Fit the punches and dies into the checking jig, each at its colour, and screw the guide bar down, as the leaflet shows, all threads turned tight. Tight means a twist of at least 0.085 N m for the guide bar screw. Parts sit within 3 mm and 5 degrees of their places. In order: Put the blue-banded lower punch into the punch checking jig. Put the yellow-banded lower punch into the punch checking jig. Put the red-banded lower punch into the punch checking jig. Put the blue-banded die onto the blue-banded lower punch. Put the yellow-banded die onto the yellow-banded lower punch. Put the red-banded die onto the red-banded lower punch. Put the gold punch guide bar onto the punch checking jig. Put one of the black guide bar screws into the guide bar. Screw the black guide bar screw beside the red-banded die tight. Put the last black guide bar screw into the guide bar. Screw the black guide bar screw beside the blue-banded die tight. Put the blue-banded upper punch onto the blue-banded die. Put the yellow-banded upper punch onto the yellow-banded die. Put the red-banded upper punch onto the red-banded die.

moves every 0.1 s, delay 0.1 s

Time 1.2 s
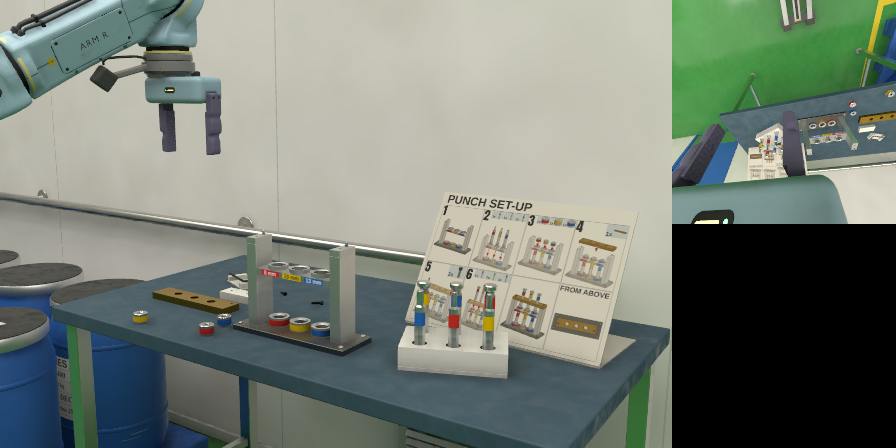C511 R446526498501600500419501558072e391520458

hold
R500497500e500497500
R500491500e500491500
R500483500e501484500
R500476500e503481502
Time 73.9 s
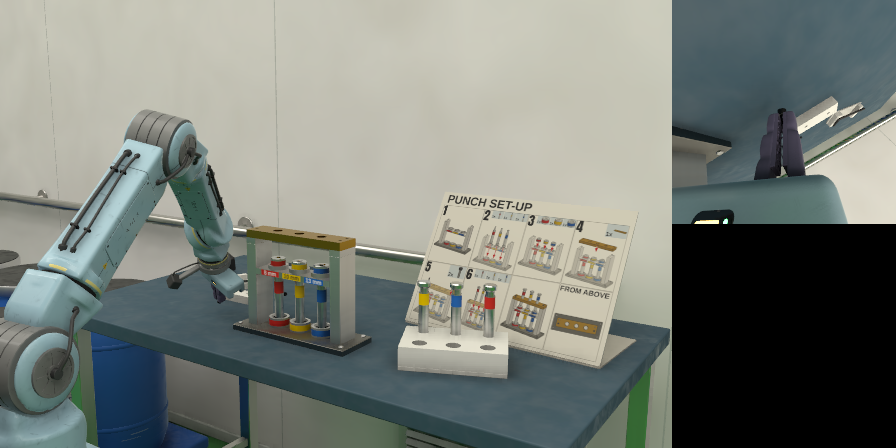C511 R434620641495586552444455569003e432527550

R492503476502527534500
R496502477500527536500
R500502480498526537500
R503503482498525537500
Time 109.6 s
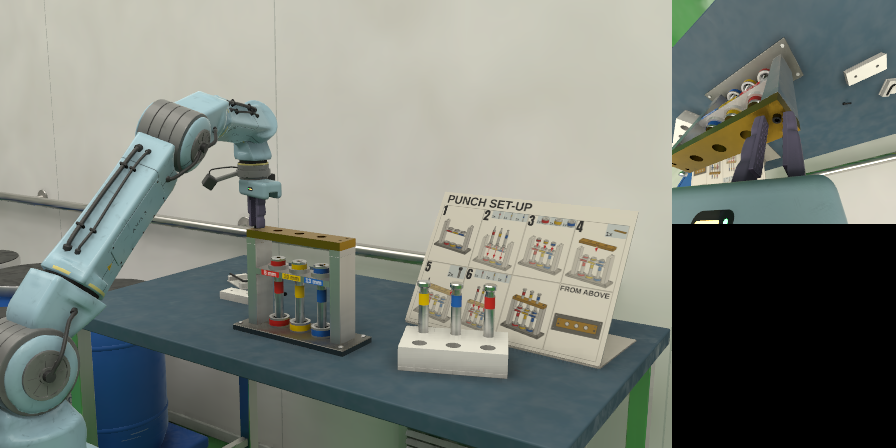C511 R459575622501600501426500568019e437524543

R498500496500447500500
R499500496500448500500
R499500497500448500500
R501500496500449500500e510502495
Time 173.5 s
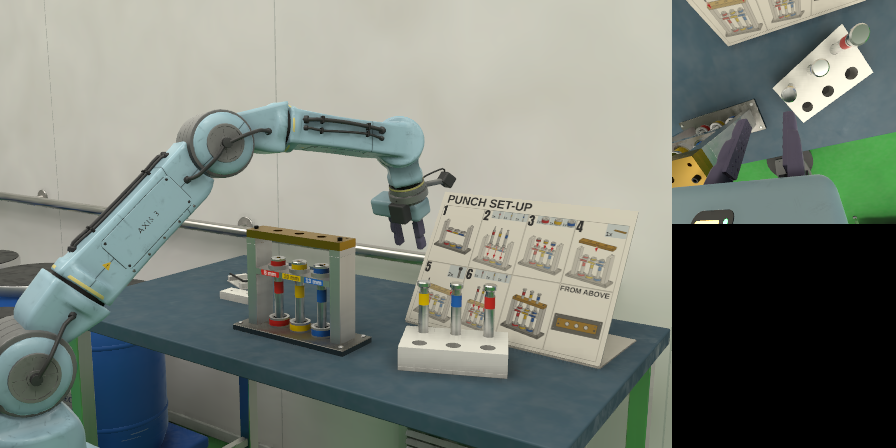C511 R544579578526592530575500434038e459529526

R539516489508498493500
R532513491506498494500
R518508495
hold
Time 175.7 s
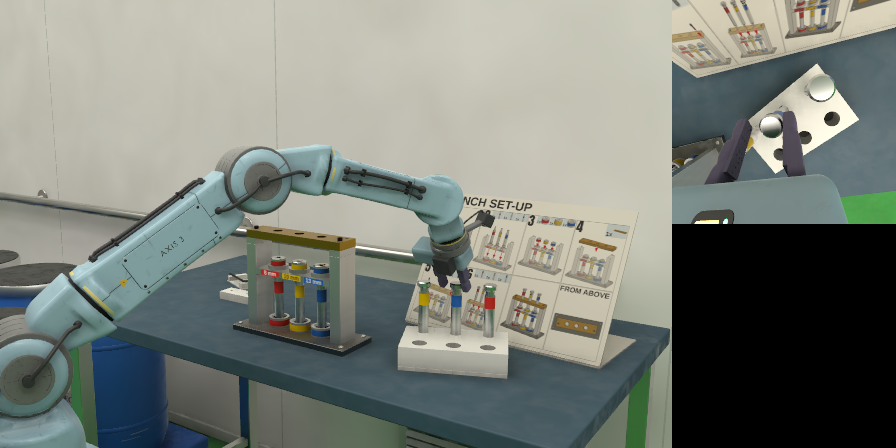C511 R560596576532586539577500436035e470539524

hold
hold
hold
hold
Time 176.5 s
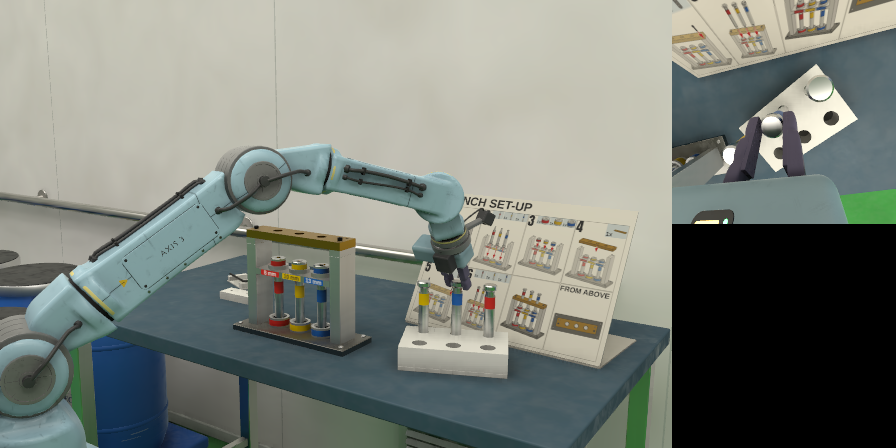C511 R560593576532587538577500436024e470539524

R500456499
R496451497500498500500
R489448497500495500500
R482449498500494500500
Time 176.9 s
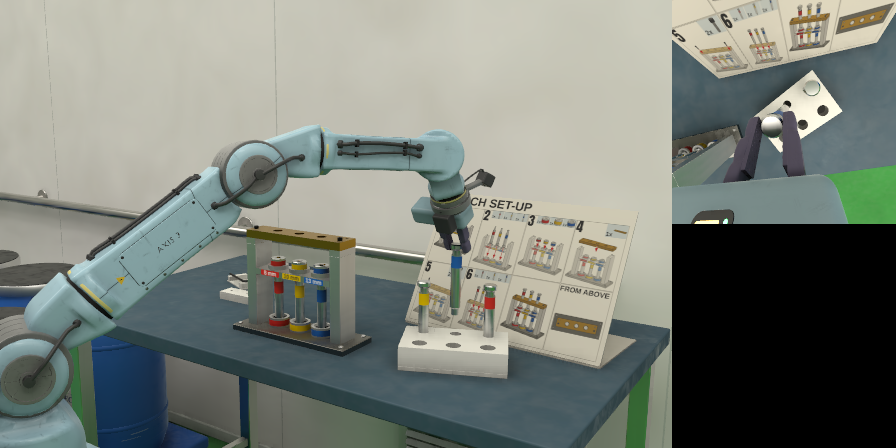C511 R558574576531587539578500438024e468537523

R476451501500494500500
R469454507501494500500
R464460512501494500500
R459467517500494500500
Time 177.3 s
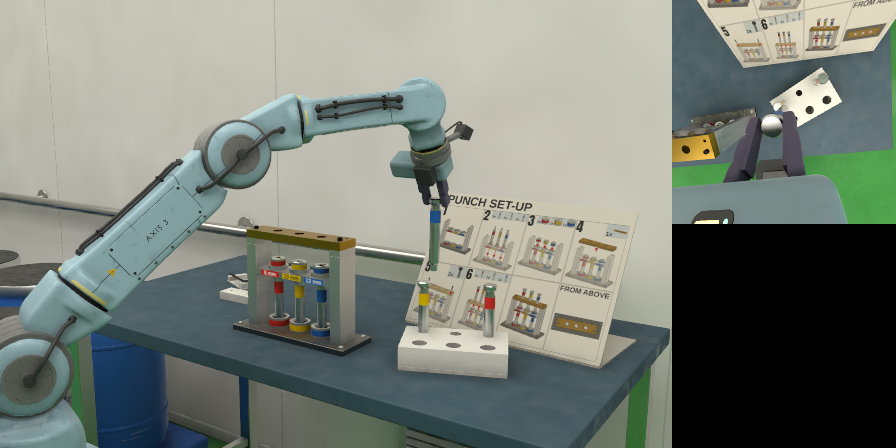C511 R547554577527587542583501445024e462530521

R456472519500495500500
R454477522500494500500e470476498
R454481522500494501500
R452487523500494501500
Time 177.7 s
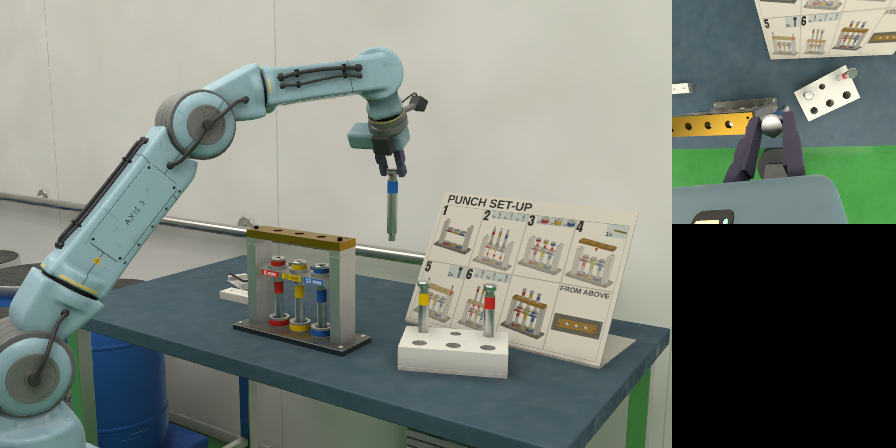C511 R525542587523587544588501453024e446517521

R451492524500494500500
R453498522500494500500
R458503519500494501500
R464507515500495501500
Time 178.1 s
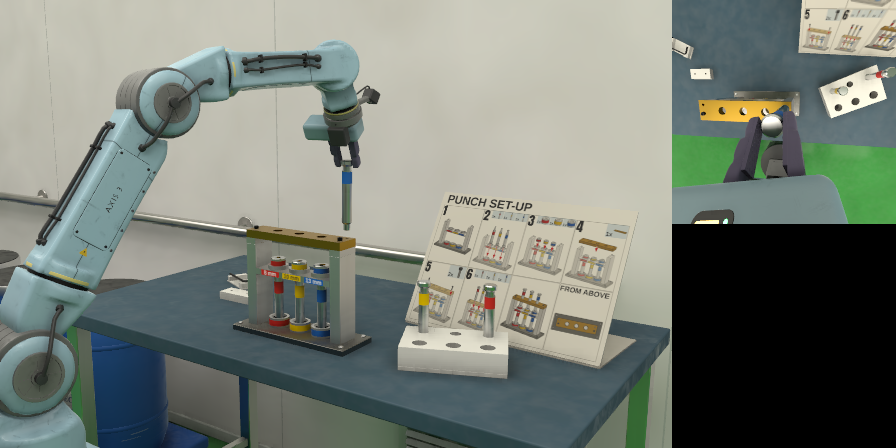C511 R505541596519587546592501461024e434510520

R471508511
R483505506500498500500
hold
hold
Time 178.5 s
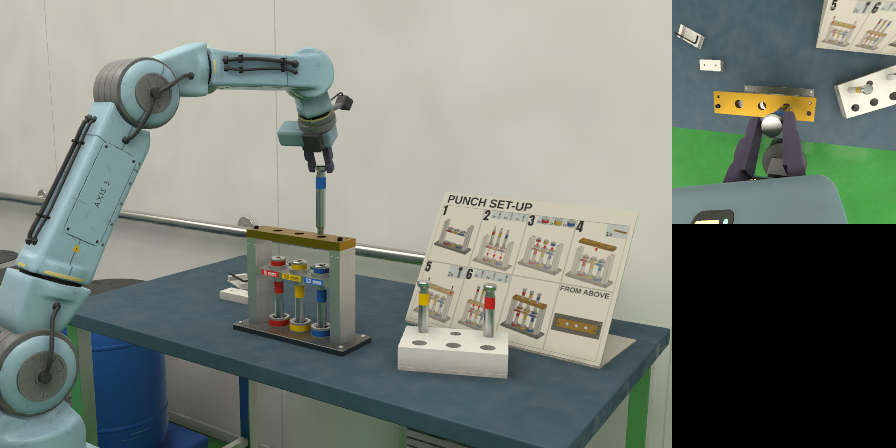C511 R497544599517587547593501464024e429507520

hold
R500505499
R500511499501500500500
R500512499
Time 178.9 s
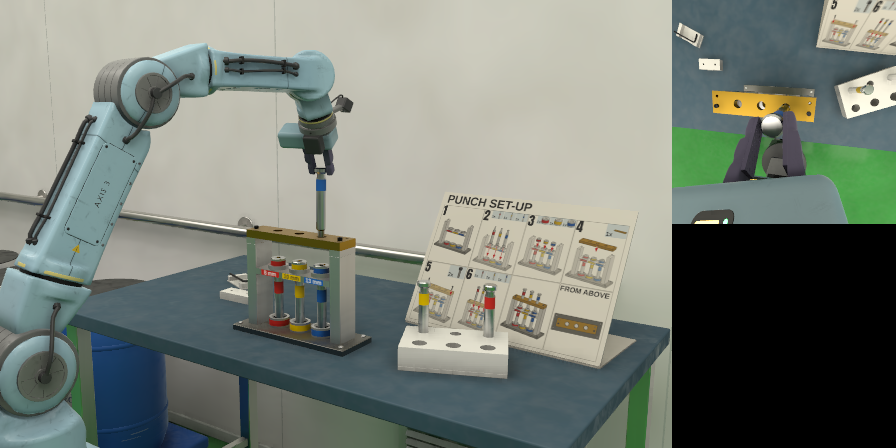C511 R497546599517587547593501465024e429507520

R500510499
R500513500
R500517500
R499520500
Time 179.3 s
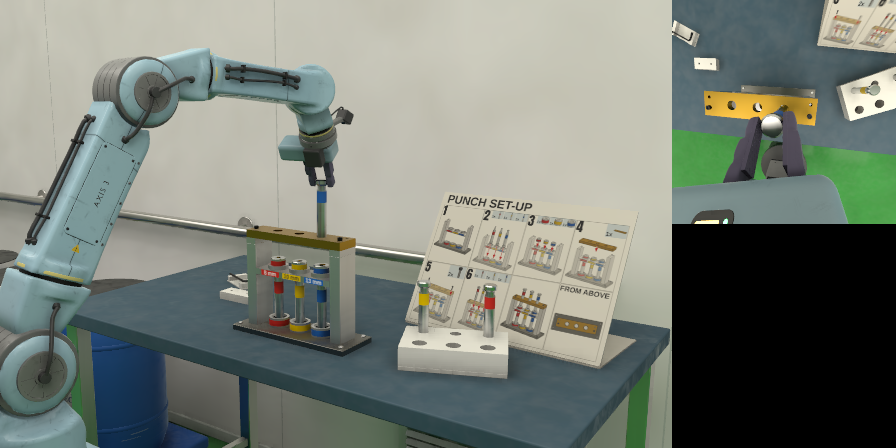C511 R497553599517586547593501465024e429507519

R500520499
R500516500
R500510500
R499507499
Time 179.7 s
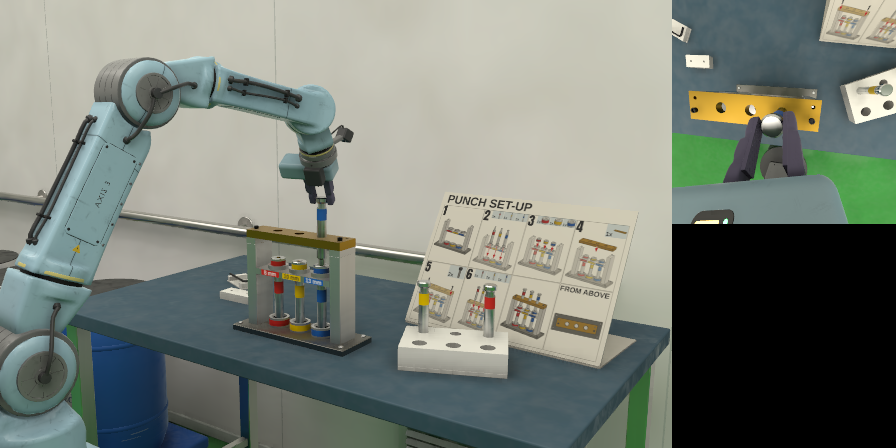C511 R497559599517586547594501465024e429507519

R500507499
hold
R500502500
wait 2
R500503500499500500510
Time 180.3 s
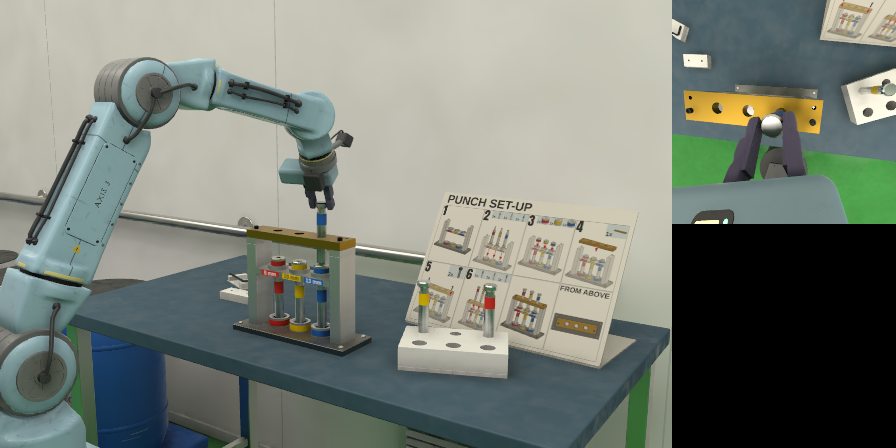C511 R497561599517586548594501465024e429507519

R500503500499500500506
hold
hold
hold
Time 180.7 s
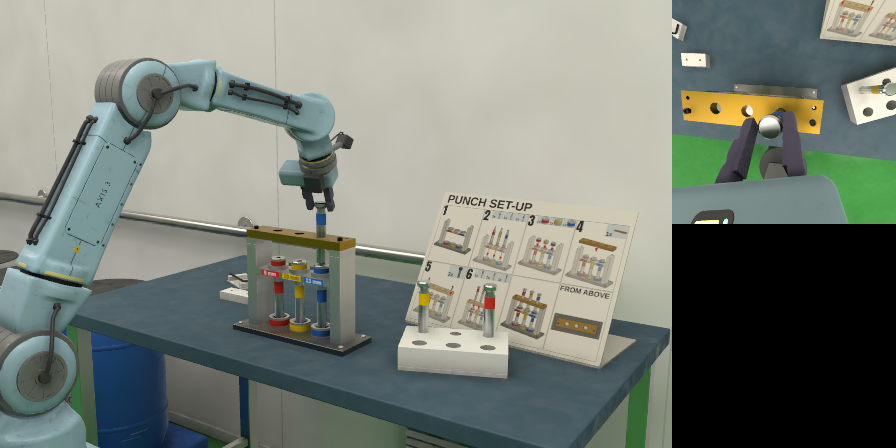C511 R497562599517587547594501465031e429508520

hold
R501483500
R503469499500501500500
R508468496501503500500
R514480493500504500500
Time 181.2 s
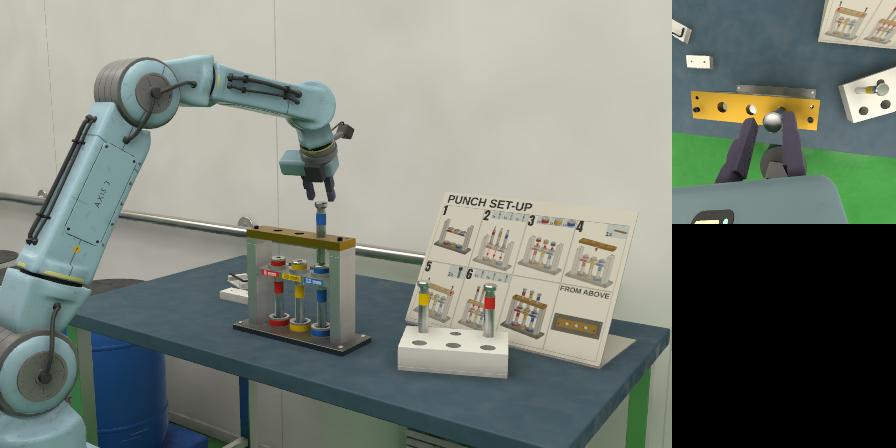C511 R498555599518587547593501464031e429507519

R522494489500505500500
R527506486500506500500
R533517484500506500500e517507498
R536525483500506499500
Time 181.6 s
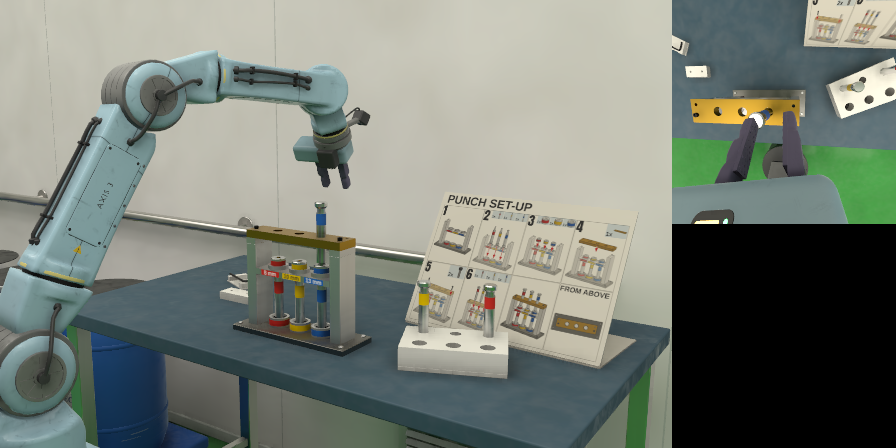C511 R506551594521587546590501457031e432509520

R538531482500506499500
R538533482500506500508
R538535482500505500500
R538536482500505500500
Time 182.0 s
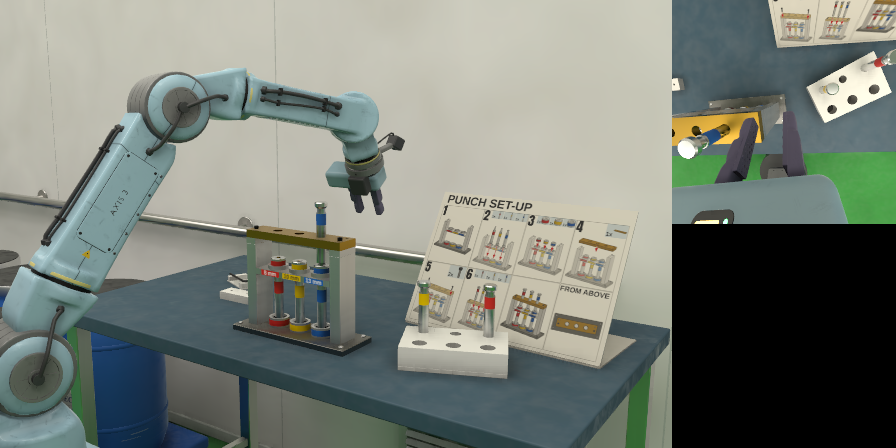C511 R525566586526587543586500448037e445515520

R534534484500506500500
R532533484500506500500
R527527487500505499500
R522522489
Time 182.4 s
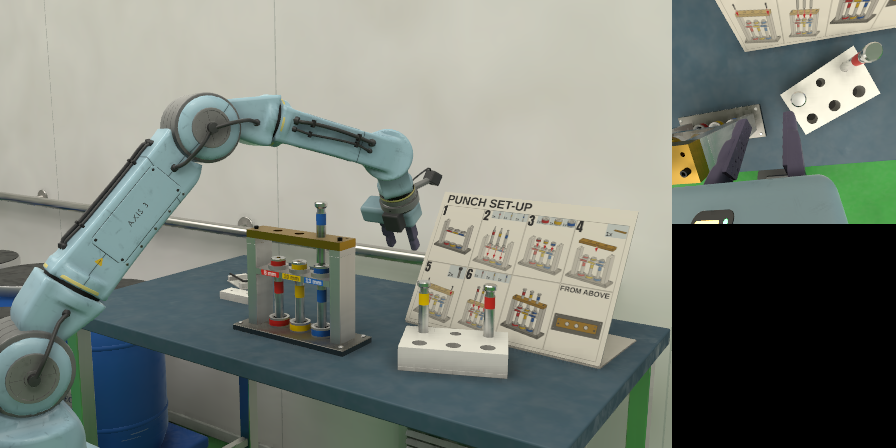C511 R538579580528587541582501443039e452521521

R511512495500502500500
R504504498500501500500
hold
hold
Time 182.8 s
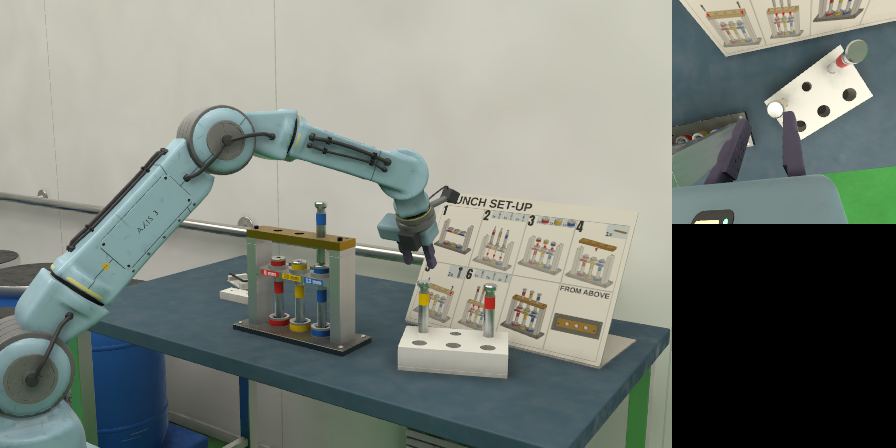C511 R544585577530587540580500440039e457524522

R502509503
R504517506
R504520507
R503515504
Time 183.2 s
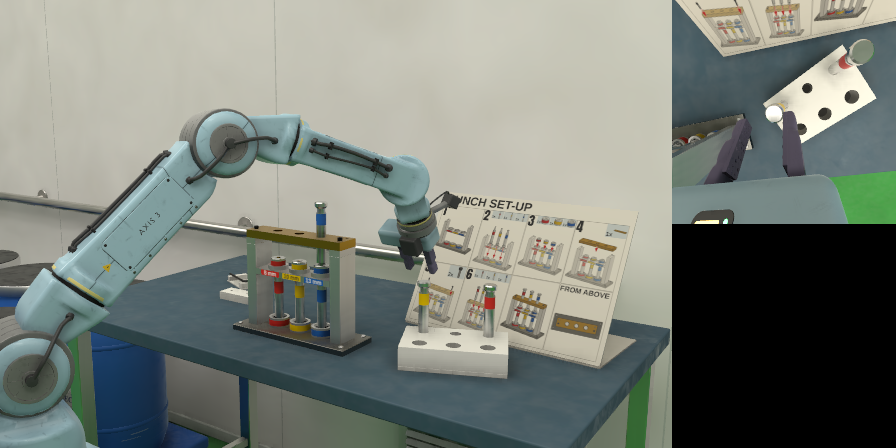C511 R545589578530587540580500440039e458526523

R501512501
R500511500e504502497
R499508500
R500506501
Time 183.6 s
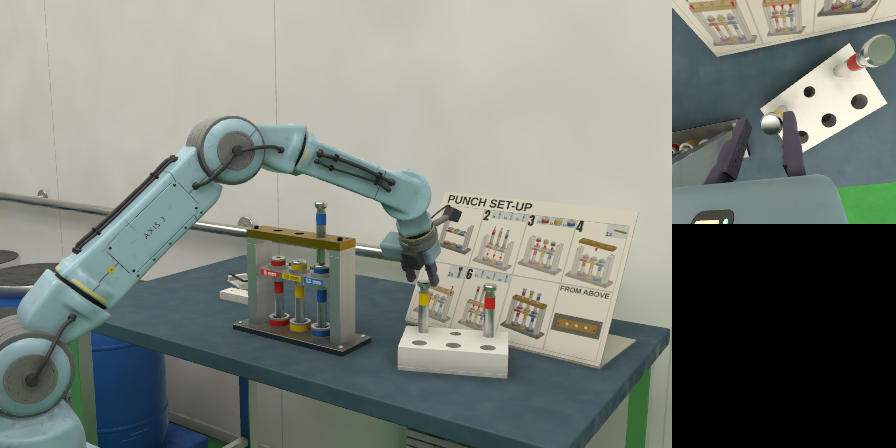C511 R545595580530587540580500440039e460528523

hold
hold
R500500500500500500462
hold
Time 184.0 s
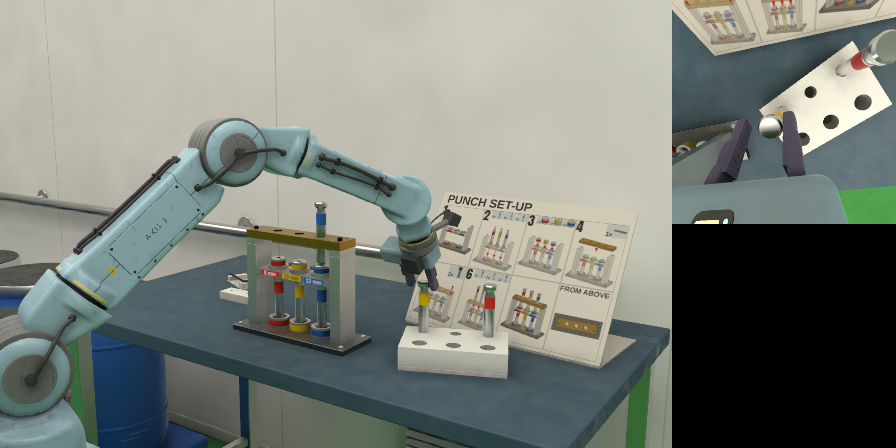C511 R545596580530587540580500440038e461529523

hold
hold
hold
hold
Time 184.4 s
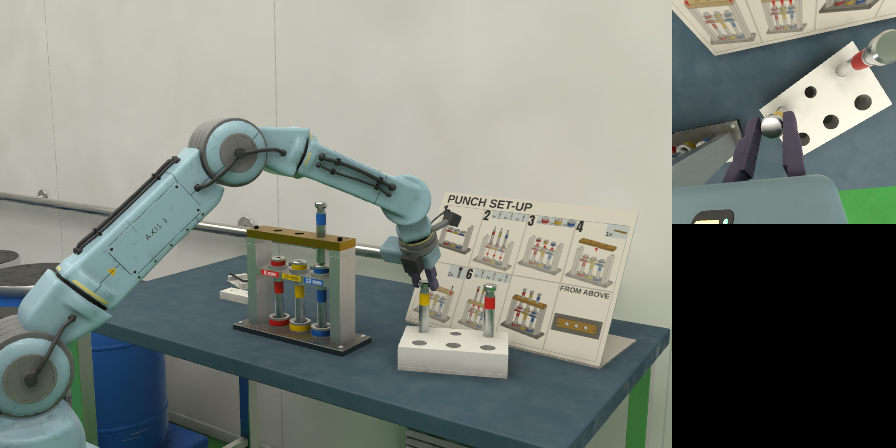C511 R545596580530587540580500440025e461529523

hold
hold
R500489499
R500477499
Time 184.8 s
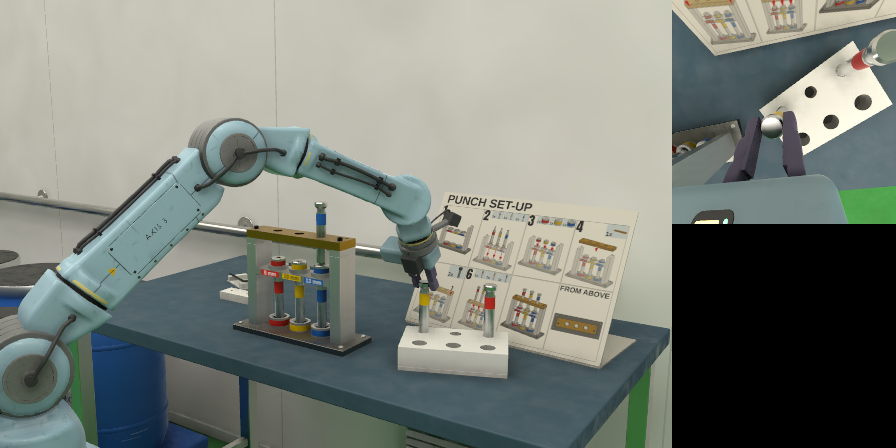C511 R545595580530587540580500440024e460529523

R499464500
R498458500
R490455498500497500500
R480456495500495500500
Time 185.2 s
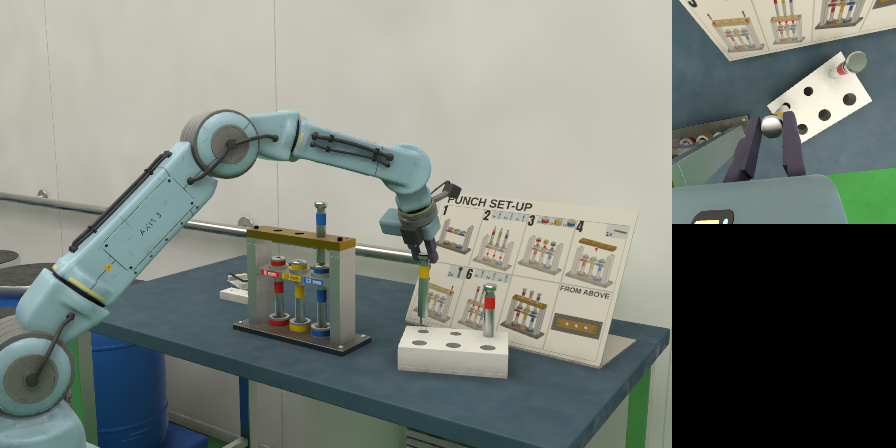C511 R544580580530587540580500440024e458526523

R471458494500495500500
R465461494500495500500
R460462495500494500500
R457464496501494500500
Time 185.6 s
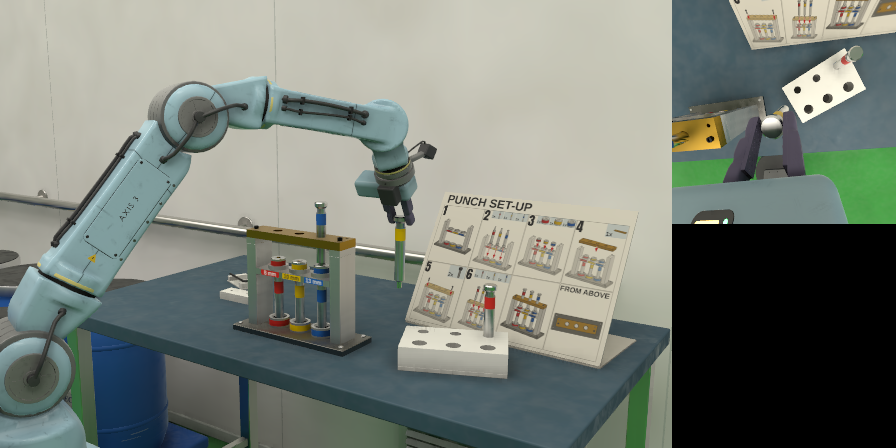C511 R531563577527587542585500447024e448516518

R455466499500494501500
R454469501500494501500
R455474508500494500500
R455476513500494500500
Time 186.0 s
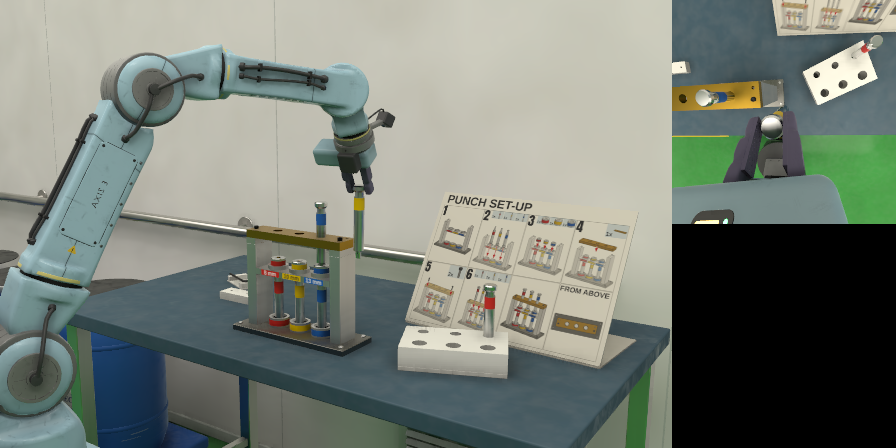C511 R512549576522587545589500455024e433506512

R458482521500494501500
R461486526500494501500
R467491532500495500500
R473495535500495500500
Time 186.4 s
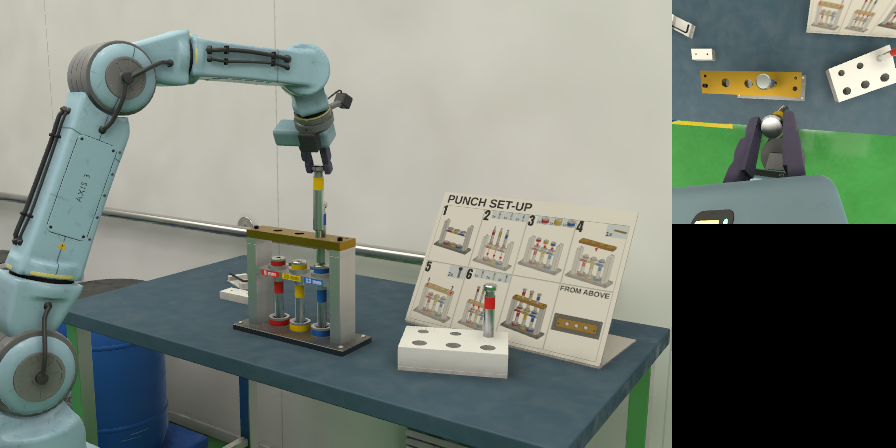C511 R493542588518587546593500463024e422502511

R480500538500494501500e506506514
R487503538501494501500
R495506533501495500500
R496506528500496500500
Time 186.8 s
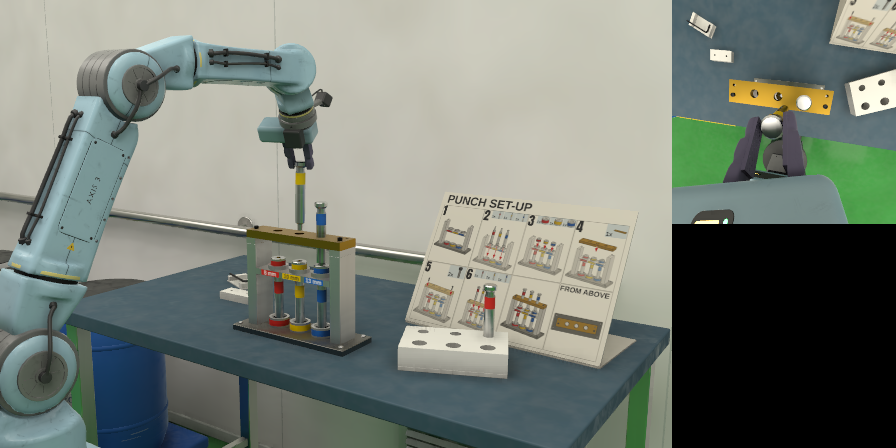C511 R487543602514587548595501470024e425504516

R499503515
R500501505
hold
hold
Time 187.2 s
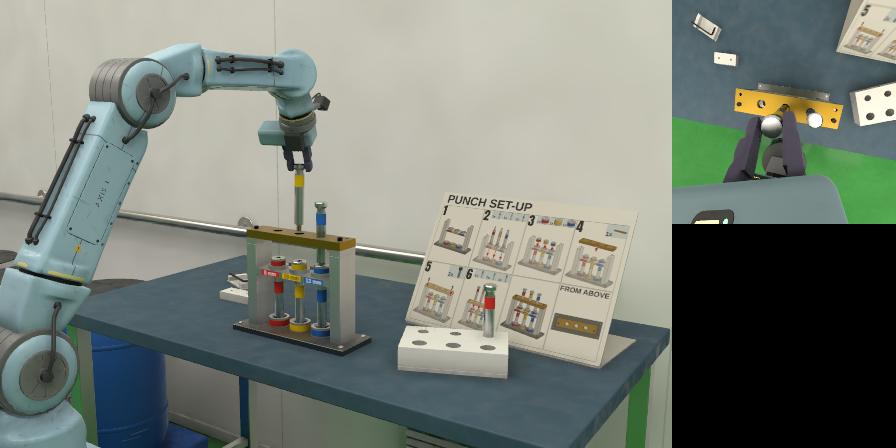C511 R486544607513587548596501473024e427507521

R499505499500500499500
R498510499
R498512500500500499500
R499511500
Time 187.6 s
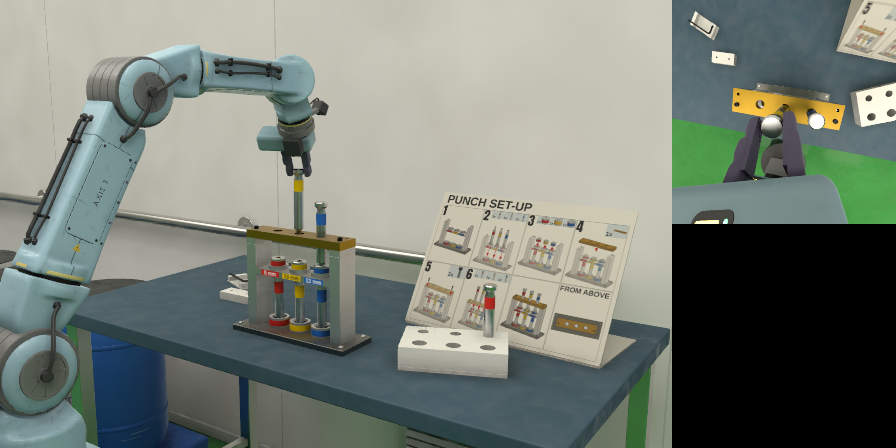C511 R486548607514587548596500473024e426507521

R499513500
R499516500
R500520500
R500521499
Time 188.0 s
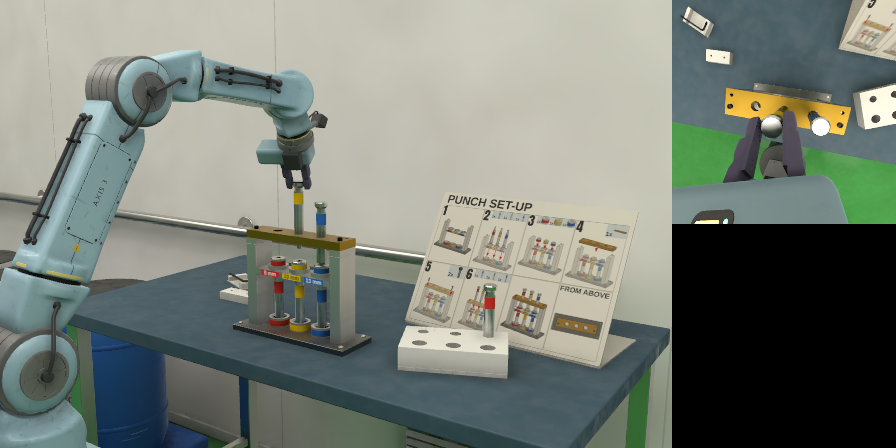C511 R486554608514587548596499473024e426507521

R500517499
R500510499
R500507500
R500507500
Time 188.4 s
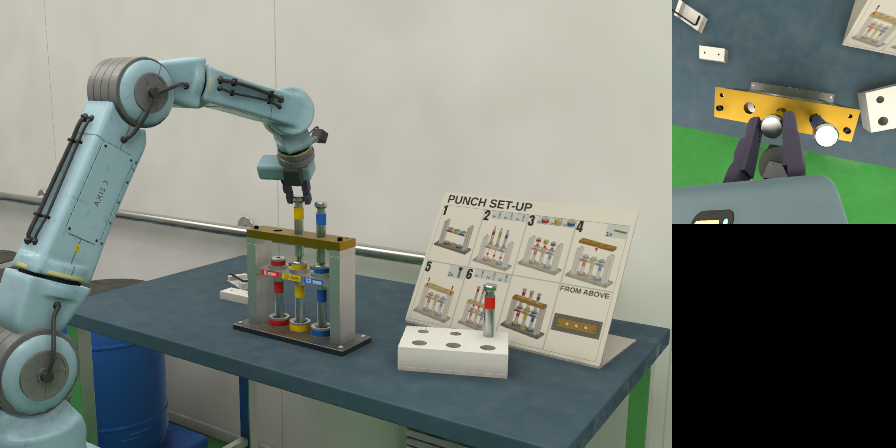C511 R486561608514587548596500473024e427507521

hold
hold
hold
R500502500500500500510
R500502500500500500506
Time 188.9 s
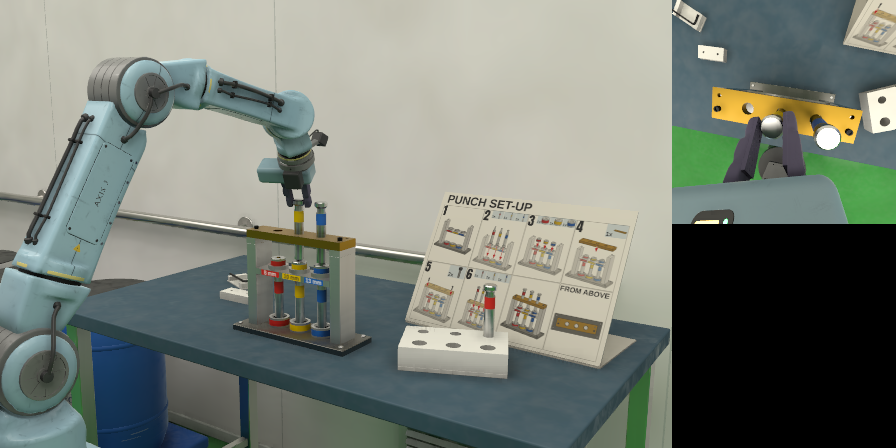C511 R486562608514587548596500473024e427507521

hold
hold
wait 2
R501483500
R503468499
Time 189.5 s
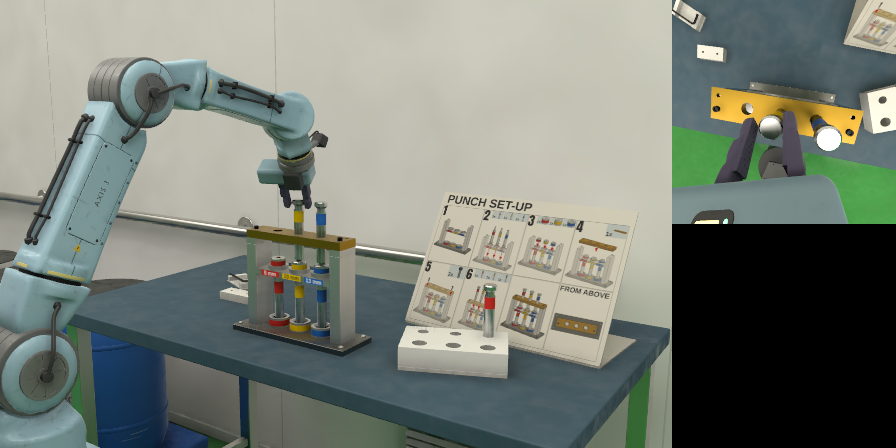C511 R486562608514587548596500473031e427507521

R510466495501503499500
R519474493503506498500
R528486489503507498500
R536497486503506498500
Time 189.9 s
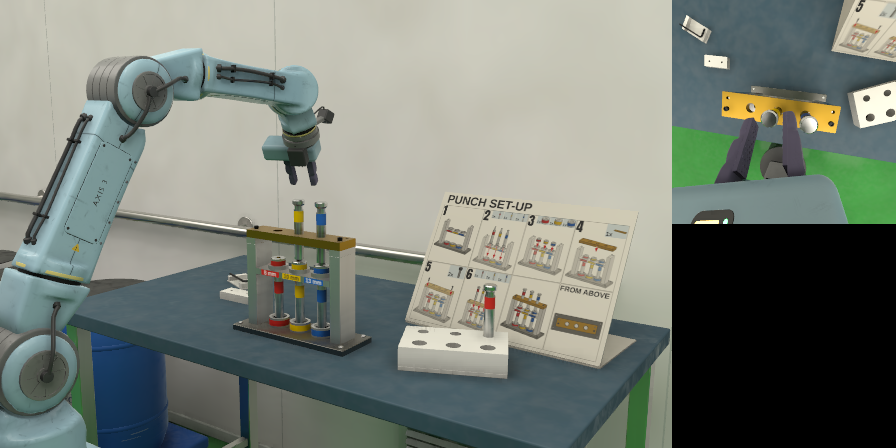C511 R492548605518585549595499467031e428507520

R543507483503506498500
R546513482504507498500
R547518481504507498500
R547521481503506498500e526511496
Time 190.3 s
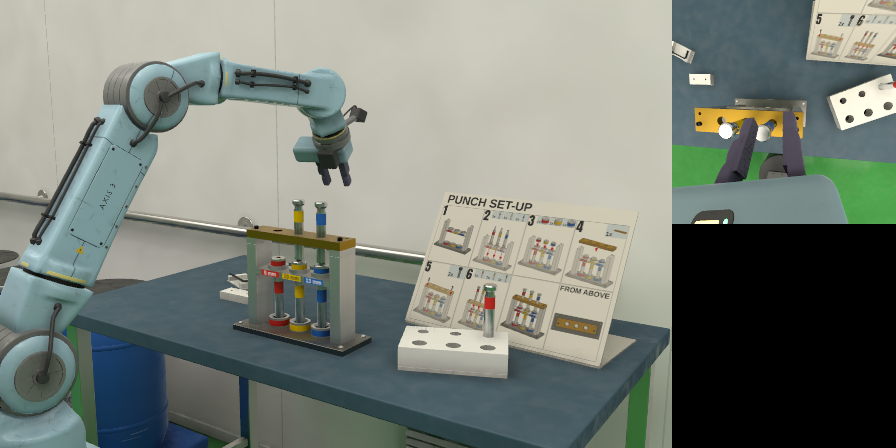C511 R510552598525582551591498458031e436510520

R546523481503506498500
R546524481504507498500
R545525482504507498500
R545525481503507498500
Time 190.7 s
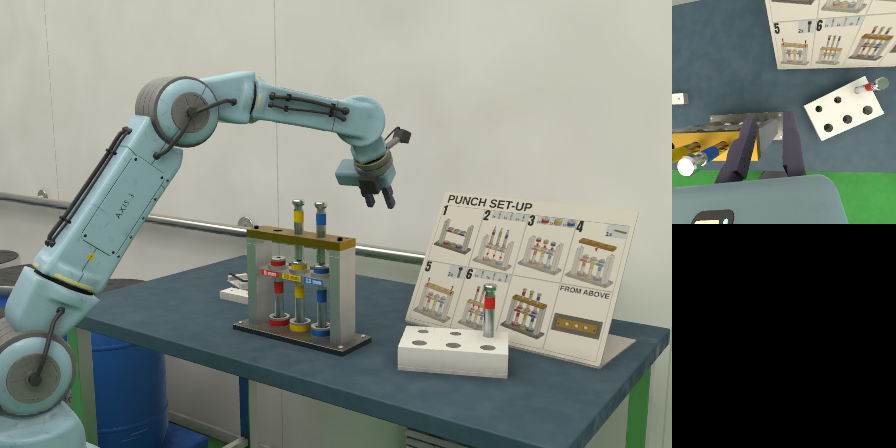C511 R528561591531579552587498451031e445515519

R545526481503506498500
R545526480503506498508
R543526480503507498500
R542525479503507498500
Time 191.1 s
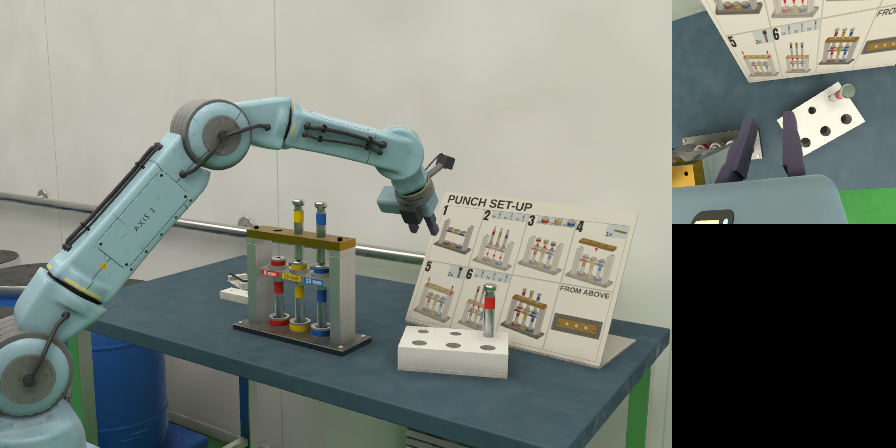C511 R548572583538576553582499442031e457523518

R541523479504507498500
R538519479504506498500
R531515482503505498500
R525511485502504498500
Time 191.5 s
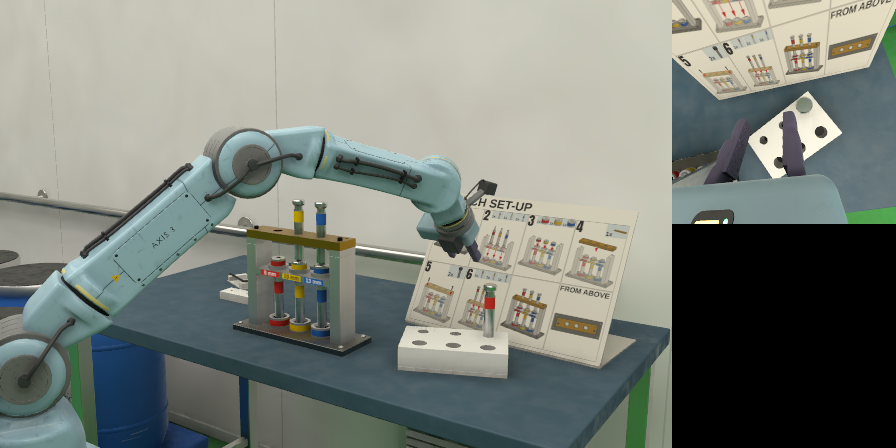C511 R565582574545572552576500435039e468533516

R515505491e510510494
Re504504496
hold
R499500501
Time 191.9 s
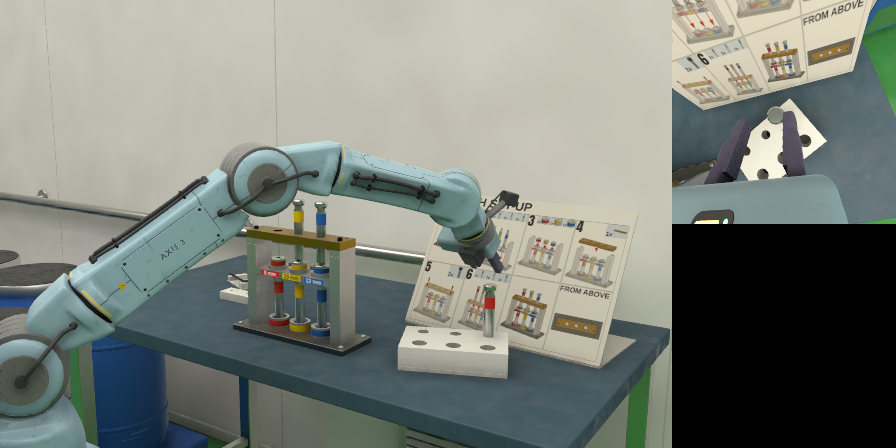C511 R573585570548571552573500432039e473538514

hold
hold
R503508504
R507517507
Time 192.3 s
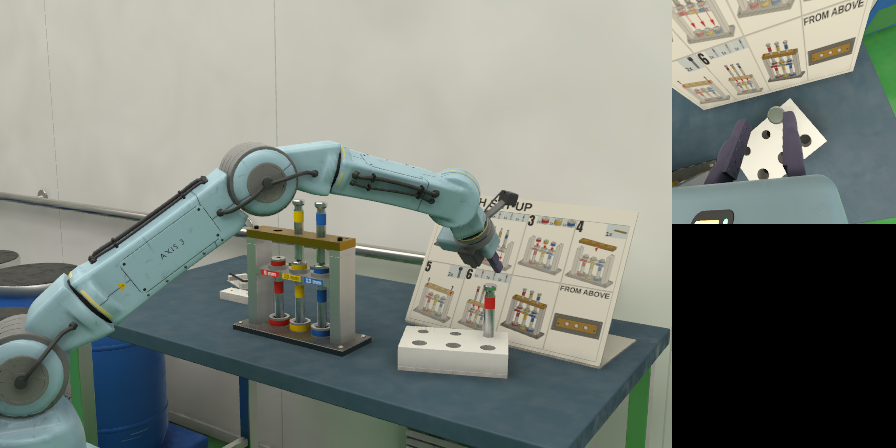C511 R573586571548570552573500432039e473538514

R507520507
R504515504500501500500
R501512502
R500510501
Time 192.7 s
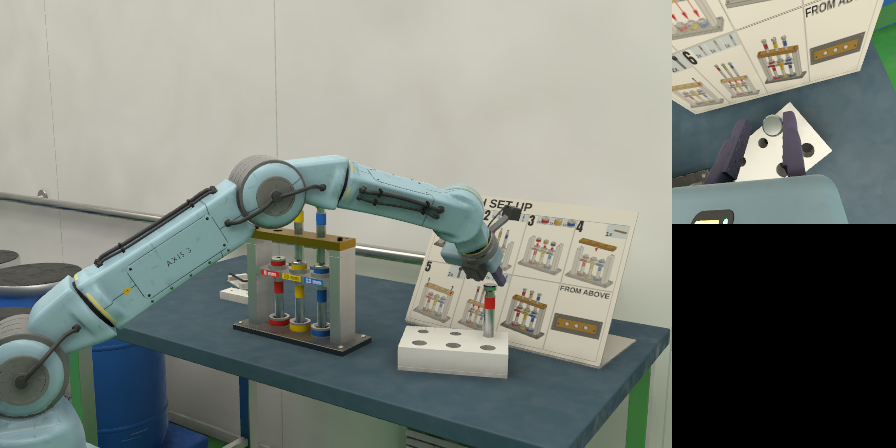C511 R575592573548571551573500431039e475543516

R499507500
R500505500
R500503500
hold
